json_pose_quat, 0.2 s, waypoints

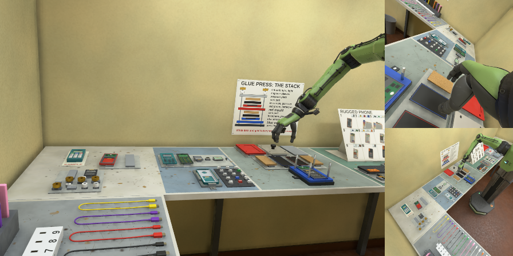R 340 -486 123, 2 0 -100, 98 22 2, 69, tips 15 5 124, 23 89 125, 6 89 125, -10 40 66. Base. Camera 825 894 478, -2 -97 -23, -100 0 7
{"arm": {"position": [0.340, -0.486, 0.123], "rotation": [0.006, 0.626, 0.780, 0.006], "gripper": 0.069, "thumb": [0.015, 0.005, 0.124], "index": [0.023, 0.089, 0.125], "middle": [0.006, 0.089, 0.125], "ring": [-0.010, 0.040, 0.066]}, "base": [0.000, 0.000, 0.000]}

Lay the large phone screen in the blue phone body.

{"arm": {"position": [0.341, -0.487, 0.095], "rotation": [0.005, 0.625, 0.780, 0.006], "middle": [0.006, 0.090, 0.125]}}
